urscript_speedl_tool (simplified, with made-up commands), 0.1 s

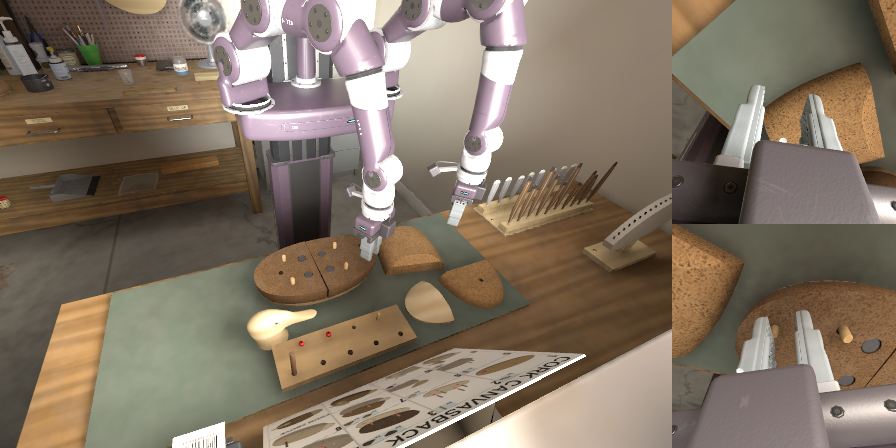R 105 543 529, 0 100 -1, -64 0 -77, 21. L 345 523 651, 0 100 0, -40 0 -92, 33. Base. Camera 644, 3 65 76, 100 -4 0

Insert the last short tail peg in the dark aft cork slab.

right: speedl(in_tool([0.177, 0.147, 0.011, 0.01, 0.03, 0.29]), a=5)
right: rq_move(169)
left: speedl(in_tool([0.000, 0.000, 0.000, 0.00, 0.00, 0.00]), a=5)
left: rq_move(166)
set_base([0.000, 0.000, 0.00])
